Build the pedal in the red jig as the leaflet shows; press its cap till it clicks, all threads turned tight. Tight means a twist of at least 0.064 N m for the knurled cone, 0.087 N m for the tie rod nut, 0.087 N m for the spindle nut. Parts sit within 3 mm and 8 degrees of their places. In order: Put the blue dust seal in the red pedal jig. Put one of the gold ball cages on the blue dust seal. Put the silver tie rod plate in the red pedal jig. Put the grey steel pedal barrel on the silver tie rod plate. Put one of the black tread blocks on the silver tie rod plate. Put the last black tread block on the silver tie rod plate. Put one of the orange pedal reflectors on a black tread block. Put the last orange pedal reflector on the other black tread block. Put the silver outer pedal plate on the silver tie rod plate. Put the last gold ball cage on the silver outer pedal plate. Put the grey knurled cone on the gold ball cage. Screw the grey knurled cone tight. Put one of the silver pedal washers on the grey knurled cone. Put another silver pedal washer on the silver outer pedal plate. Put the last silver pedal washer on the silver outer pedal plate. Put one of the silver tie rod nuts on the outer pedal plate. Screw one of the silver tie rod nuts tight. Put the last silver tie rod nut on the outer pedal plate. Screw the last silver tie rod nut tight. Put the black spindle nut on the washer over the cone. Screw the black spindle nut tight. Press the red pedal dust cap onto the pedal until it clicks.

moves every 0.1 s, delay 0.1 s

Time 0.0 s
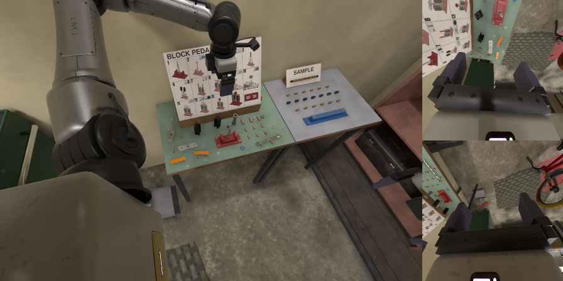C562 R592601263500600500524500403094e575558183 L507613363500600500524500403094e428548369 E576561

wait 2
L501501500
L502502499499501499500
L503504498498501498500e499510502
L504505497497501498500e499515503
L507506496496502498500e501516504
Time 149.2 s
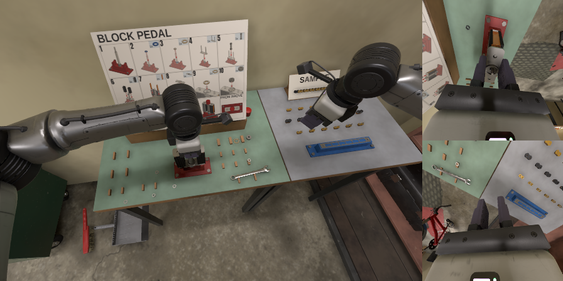C561 R565606323487598512565500576021e635574268 L485622308501600500515500401026e407574281 E492560

hold
L500503500
L500506500
L500506500
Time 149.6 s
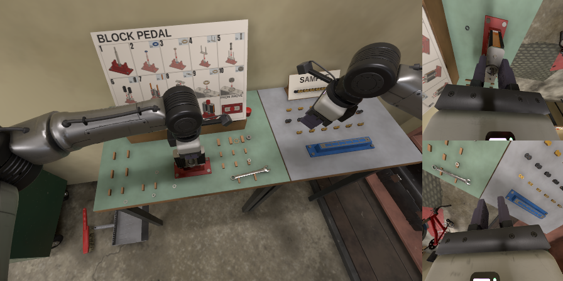C561 R565606323487598512565500576021e635574268 L485623308501600500515500401026e407574280 E492560

hold
hold
L500501500500500500510
L500501500500500500505
hold
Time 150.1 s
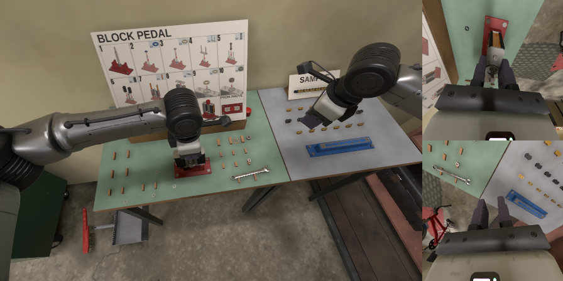C561 R565606323487598512565500576021e635574268 L485624308501600501515500401026e407575281 E492560

hold
hold
hold
hold
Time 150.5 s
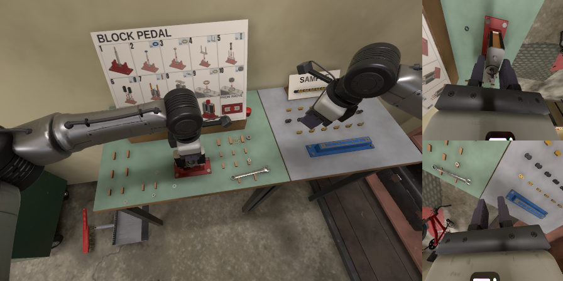C561 R565606323487598512565500576021e635574268 L485624308501600501515500401031e407575281 E492560

hold
R497500500499504499509 L499494500
R492501500497511497500 L498485499500499500500
R485507500493522495500 L488480498500496499500
R477514501489535493500 L471483496500491498500
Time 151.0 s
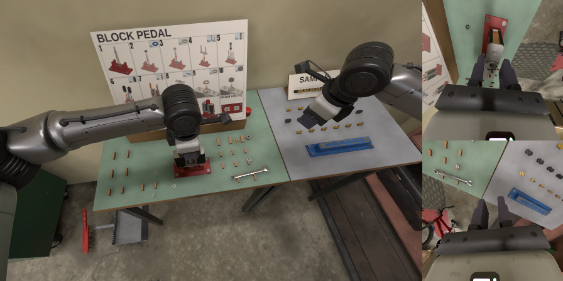C561 R563606323491599510572500569021e633574270 L484620308501600501516500401031e407574280 E492560

R470520501486543492500 L455488494500487498500
R466523502484546493500e465505532 L447490493501485498500e452494472
R467524503483547496500 L445492492501484497500e452493466
R468523505482547500500 L445492492501483497500e454495463
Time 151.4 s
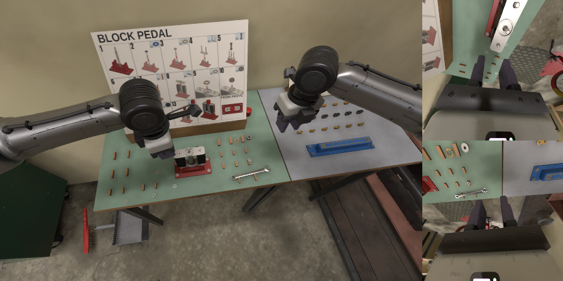C561 R551615324501600490599500514030e621576282 L466615306504600502534501406031e392571272 E492560

R468523506482547503500 L445493492501483497500
R468523508483548506500 L444492492501484498500
R469523509484548508500 L444493492501484498500
R471524510486547511500 L445492492502483497500
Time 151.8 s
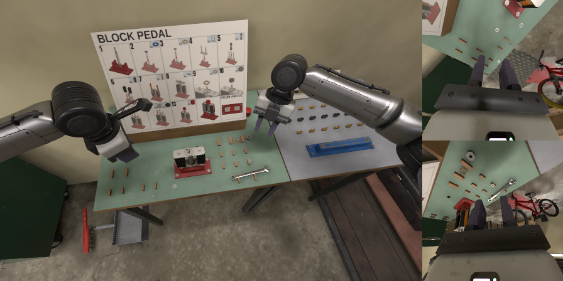C561 R538625327482594470585500448030e610582289 L442612303508600506556500417031e374570256 E492560

R472523511489547514500 L445493492502483497500
R473524511491547515500e511523487 L445493492502484498500
R475523512494547517500e515521484 L446493493502484498500
R478522512497545517500 L449492493502485498500
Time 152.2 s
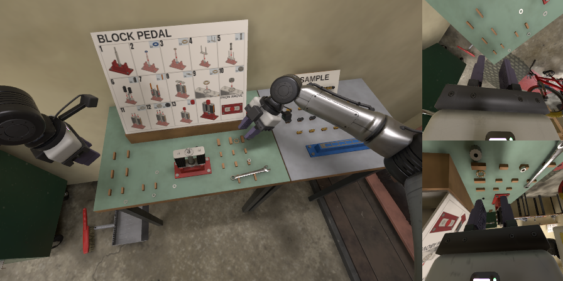C561 R526635332447582480534500406030e611593287 L419609300510599511574500433031e361571237 E492560

R483520508499536514500 L458494494501487499500
R489517504500523510500 L469496496501491500500
R495512503501511505500 L482498499501495500500
R500505502501504502500 L493499500
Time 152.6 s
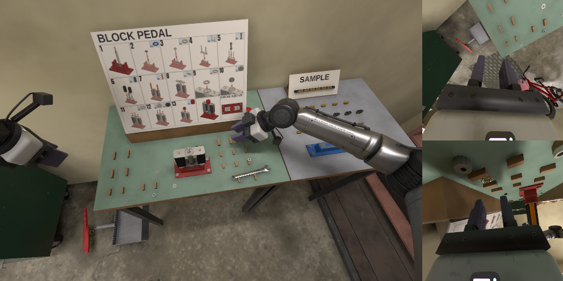C561 R519643334430571507490499401030e615600281 L403606298509599514584500446031e355570224 E492560

R501501501
hold
hold
hold
hold
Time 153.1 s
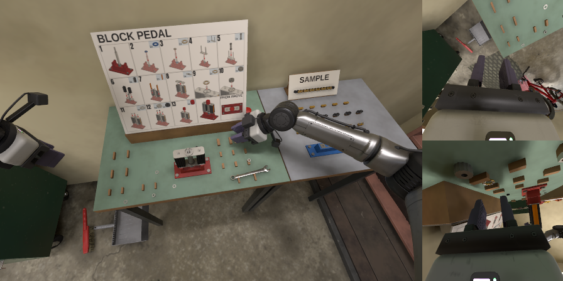C561 R519644335430571508488500401030e615601281 L402606297509598515584500446031e355570222 E492560

hold
R500508500
R500515500
R499518500
R499514500
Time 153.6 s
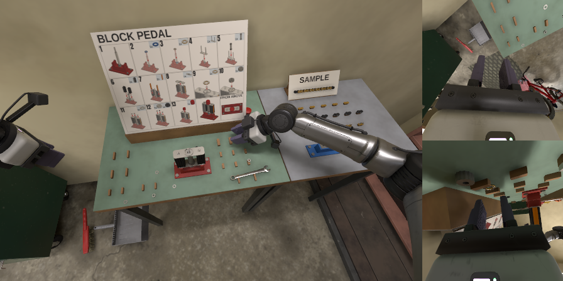C561 R519647335430571508488500401030e615603280 L402606298509598515584500446031e355570222 E492560

R500508500
hold
hold
R500500500500500500497
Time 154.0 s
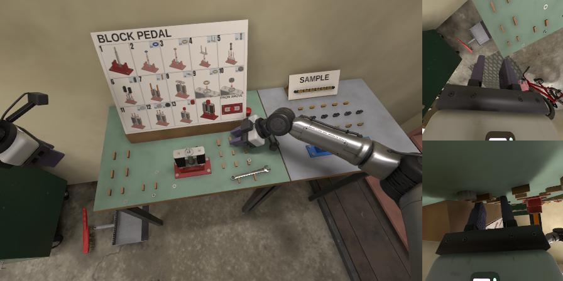C561 R519650335430571508488500401030e614605280 L402606298509598515584500446031e355570222 E492560

hold
hold
hold
R500500500500500500497
hold
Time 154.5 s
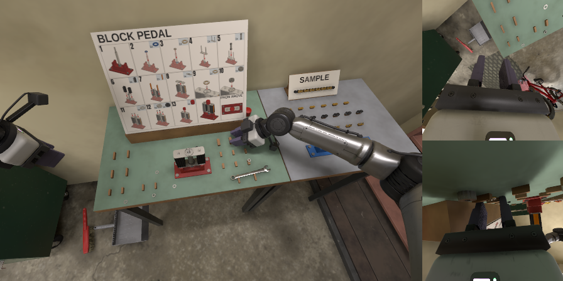C561 R519650335430571508488500401024e614605280 L402606298509598515584500446031e355570222 E492560

R500500500500500500497
hold
R500500500500500500497
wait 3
R500491500
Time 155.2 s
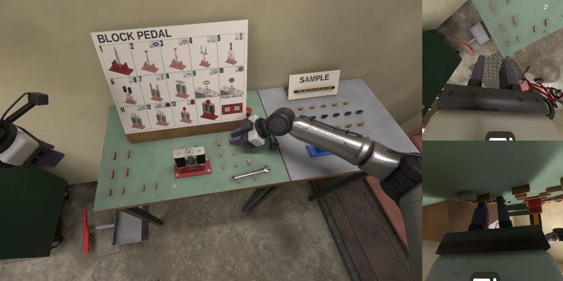C561 R519650335430571508488500401020e614605280 L402606298509598515584500446031e355570222 E492560

R499480500
R497471499
R493468496500498500500
R483467487500493500500e496485509
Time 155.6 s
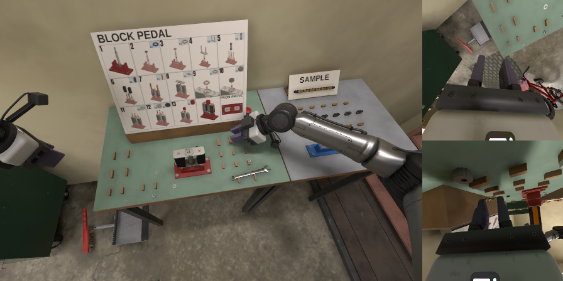C561 R519643335430571508488500401020e615602281 L402606298509598515584500446031e355570222 E492560

R472469480500489500500
R464470475500486500500
R461470473500485500500 L499499500
R461470472500485500500
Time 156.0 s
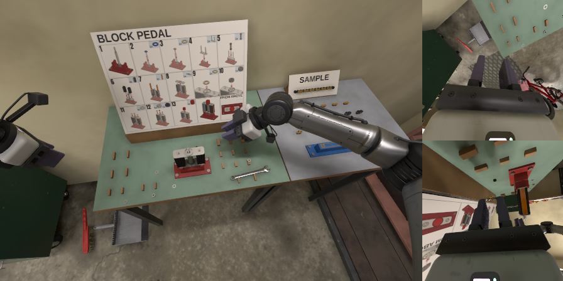C561 R508630327429571499502500400020e611597285 L402606298509598515584500446031e355570222 E492560

R462471472500486500500
R462471472500486500500
R462472472500485500500e468487518
R464475474499486500500
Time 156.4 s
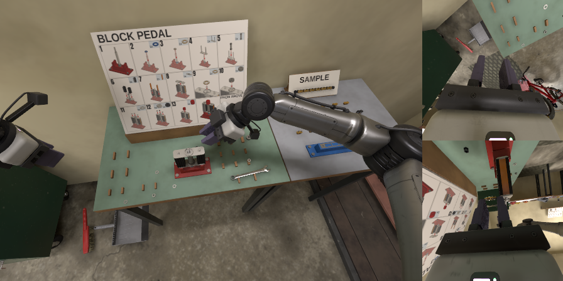C561 R492618316431571484523500403020e600593293 L402606298509598515584500446031e355570222 E492560

R469481478499488500500
R481495486500492500500
R492509494
R499511499
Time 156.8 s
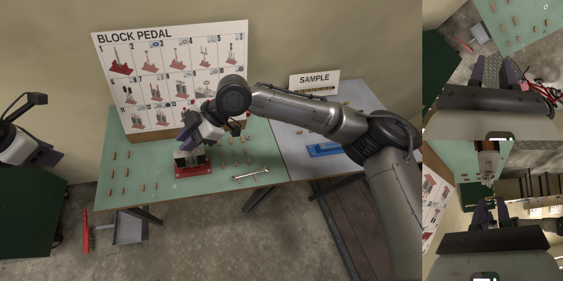C561 R480610307435571473539500408020e588590298 L402606298509598515584500446031e355570222 E492560

hold
hold
hold
hold
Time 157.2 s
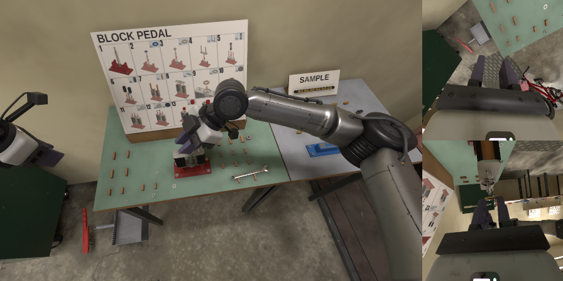C561 R479613307435571472539500408020e587591298 L402606298509598515584500446031e355570222 E492560

hold
hold
R501503500
R501506500
R501510500
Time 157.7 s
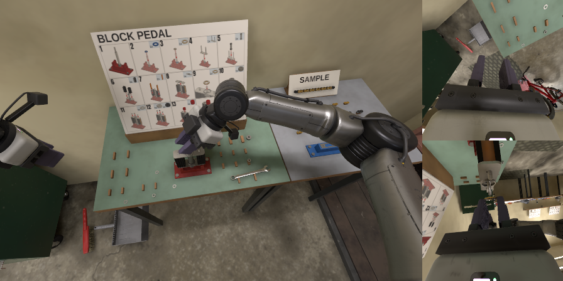C561 R480614307435571472539500408020e588592298 L402606298509598515584500446031e355570222 E492560

R501511500
R500510500
R500508500
R500505501
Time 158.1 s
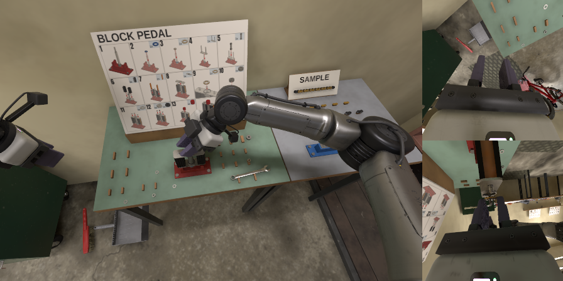C561 R480618307435571472539500408020e588594297 L402606297509598515584500446031e355570222 E492560

hold
R500500500
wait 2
R500500500500500501506
hold
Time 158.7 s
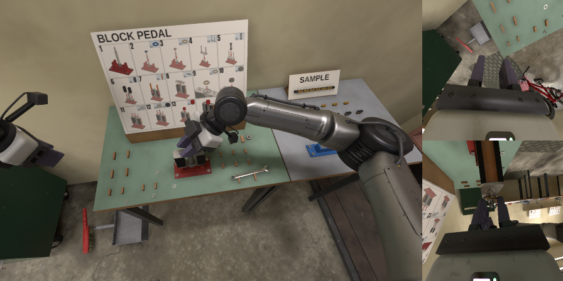C561 R480619307435571472539500408020e588595297 L402606298509598515584500446031e355570222 E492560

R500500500500500500500
hold
R503497502
R509491504
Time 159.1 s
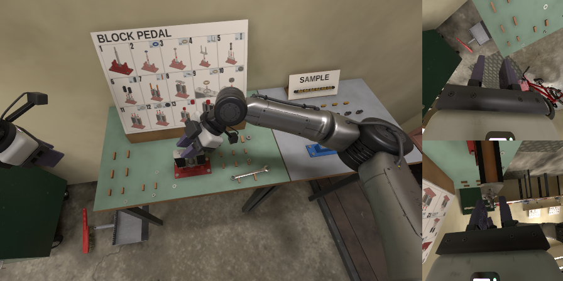C561 R480619307435571472539500408026e588595297 L402606298509598515584500446031e355570222 E492560

R519491509500501499500
R528499516501503498500
R535510521501505497500
R540518524501506496500
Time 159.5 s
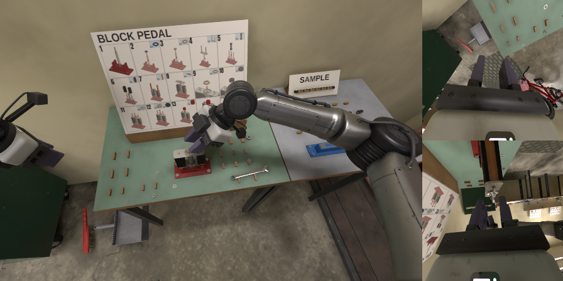C561 R487617310435572474537500407026e593593296 L402606298509598515584500446031e355570222 E492560

R541521525501507496500e528499487
R542521526502507496500
R542521526502507496500
R542522526501506495500
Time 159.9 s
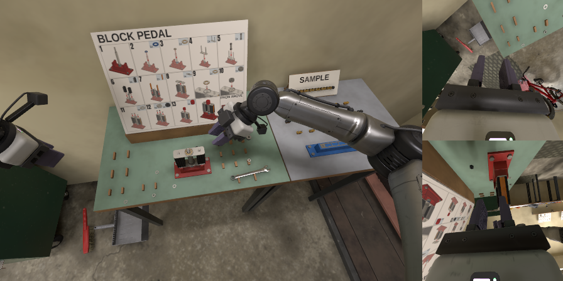C561 R504625321437575482528500404026e605593290 L402606298509598515584500446031e355570222 E492560

R541522526501506495500
R541521526501507495500
R538521524501506496500
R532521520501505497500
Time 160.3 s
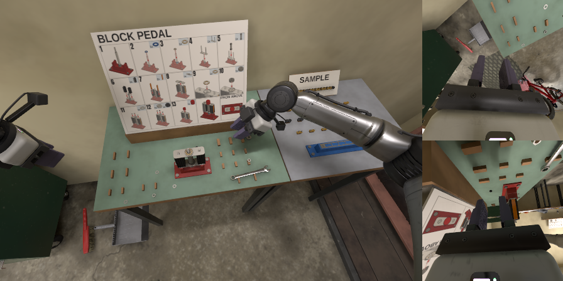C561 R521634331441580488519500402026e612595285 L402606297509598515584500446031e355570222 E492560

R521521513501504497500
R509519506
R502514501
R500507500
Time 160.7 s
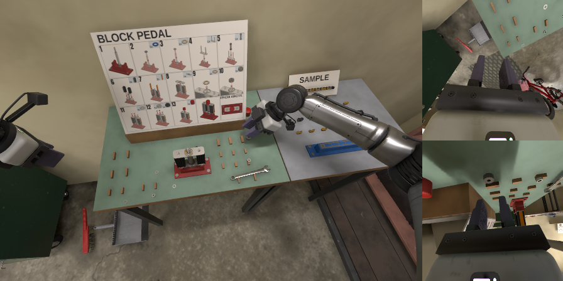C561 R531642337443582492514500401026e614597283 L402606297509598515584500446031e355570222 E492560

hold
hold
R499500500
hold
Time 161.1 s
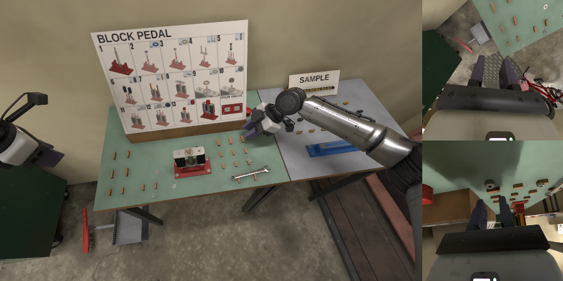C561 R531644337443582492514500401026e614598283 L402606298509598515584500446031e355570222 E492560

hold
hold
R499507500e499500501
R498515500e497503501
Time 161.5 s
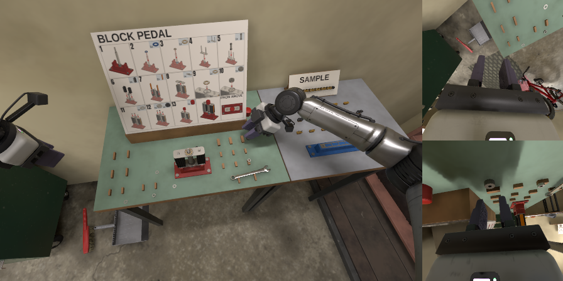C561 R531644337443582492514500401026e614598283 L402606298509598515584500446031e355570222 E492560

R499517499 L500500500
R499514499
R500509500
hold
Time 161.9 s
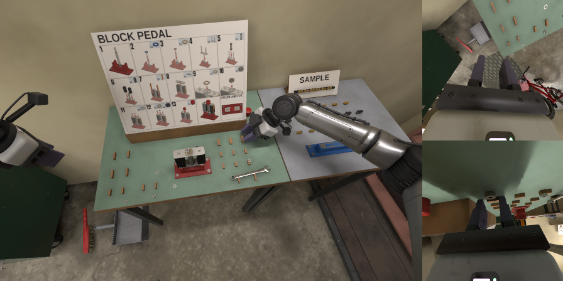C561 R530650337443582492514500401026e613599283 L402606298509598515584500446031e355570222 E492560

hold
R500499500499500500497
hold
R500500500
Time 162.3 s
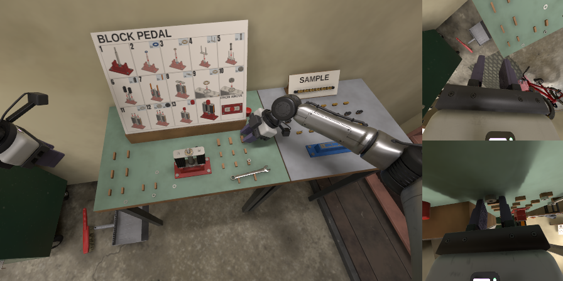C561 R530651337443582492514500401026e613600283 L402606298509598515584500446031e355570222 E492560

R500500500500500500497
R500500500500500500497
R500500500500500500497
R500500500500500500497
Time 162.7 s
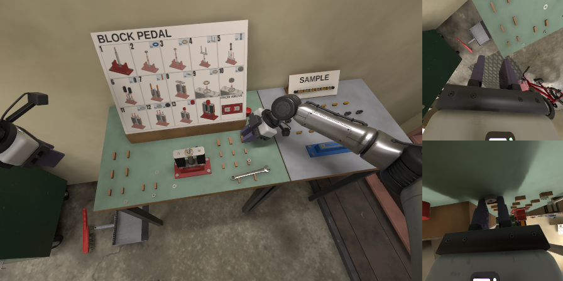C561 R530651337443582492514500401018e613600283 L402606298509598515584500446031e355570222 E492560

R500500500500500500497
hold
R500500500500500500497
hold
R500500500500500500497
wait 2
R498491499
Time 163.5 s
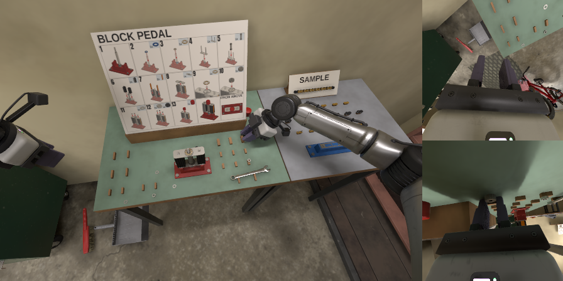C561 R530651337443582492514500401017e613600283 L402606298509598515584500446031e355570222 E492560

R493482496500499500500
R480474488501497500500
R468472481500495500500
R461471476500494500500
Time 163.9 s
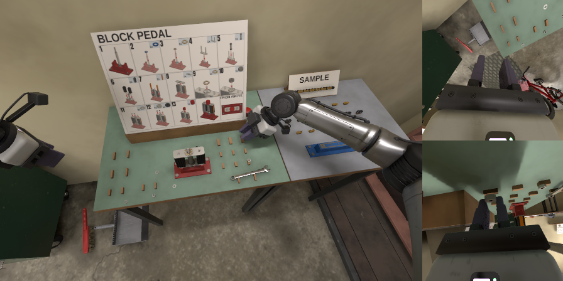C561 R527645335444582491516500401017e612598284 L402606298509598515584500446031e355570222 E492560

R459470476500494500500
R459469475500494500500e481487515
R459469475500494500500e479485516
R459469475500494501500
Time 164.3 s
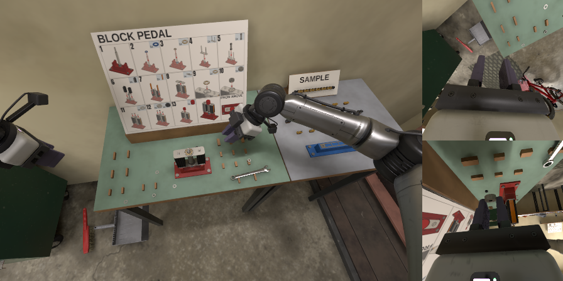C561 R510632325445582486524500403017e606594290 L402606298509598515584500446031e355570222 E492560

R459469475500494501500
R460469475500494500500
R460470476499494500500
R462472477499494500500
